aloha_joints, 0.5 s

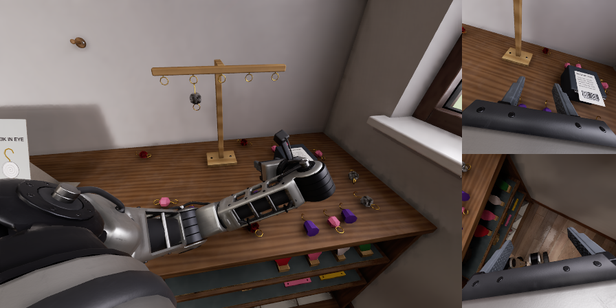R joints 74 69 -69 136 72 -90 -115, 376 -240 931, 34 0 -94, -1 -100 0, 110. L joints 32 16 -37 108 -35 -115 -114, 500 260 914, 50 73 -47, 82 -57 -1, 56. Torso joints 357. Base. Head 41 35. Camera 106 58 1248, 61 54 -57, 66 -75 0
[0.564, 0.275, -0.652, 1.886, -0.611, -2.009, -1.997, 0.51, 1.296, 1.198, -1.200, 2.375, 1.264, -1.578, -2.002, 1.00, 0.357, 0.000, 0.000, 0.000, 0.721, 0.612]

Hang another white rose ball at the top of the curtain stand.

[0.691, -0.165, -0.303, 1.386, -0.511, -1.901, -2.022, 0.51, 1.293, 1.199, -1.201, 2.375, 1.262, -1.575, -2.002, 1.00, 0.358, 0.000, 0.000, 0.000, 0.721, 0.612]
